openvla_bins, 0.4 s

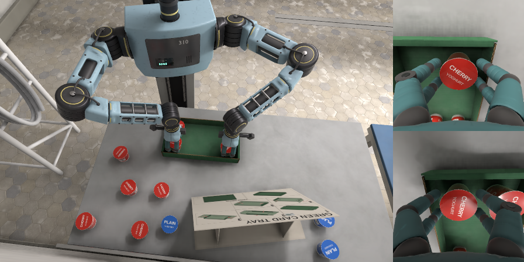R -97 50 1000, -1 49 87, 10 -87 49, 56, tips 19 -37 131, 19 36 131, -19 36 131, -19 -36 131. L 136 70 991, -1 48 87, -10 87 -48, 57, tips 19 37 131, 19 -36 131, -19 -36 131, -19 36 131. Base. Camera 1799, 1 -49 -87

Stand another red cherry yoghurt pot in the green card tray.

127 120 113 128 128 128 142 128 126 128 128 130 128 128 130 128 128 126 128 128 123 118 128 128 128 133 128 127 128 128 128 128 128 129 128 128 128 128 128 128 128
